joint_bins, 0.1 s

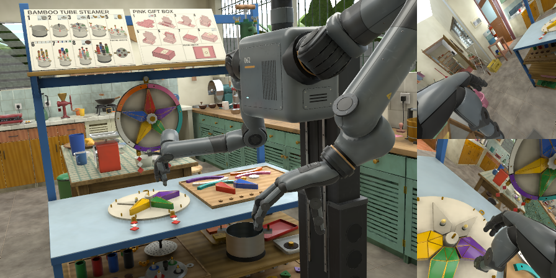R joints -22 16 25 98 -10 -70 70, 272 -630 918, 1 0 -100, 1 -100 0, 59, tips 17 8 124, 27 84 125, 6 84 124, -13 40 67. L joints 48 134 -97 134 -159 -17 -123, 300 368 1082, 18 -10 -98, -86 47 -20, 96, tips 17 13 122, 29 -106 123, 6 -107 125, -18 -107 121. Torso joints 852. Base. Camera 698 952 1381, -38 -91 -18, -92 40 -7

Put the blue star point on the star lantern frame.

128 128 128 128 128 128 128 158 128 128 128 128 128 128 128 128 128 128 128 128 128 128 128 128 128 128 128 255 128 128 128 128 128 128 128 128 128 128 128 128 128 128 128 128
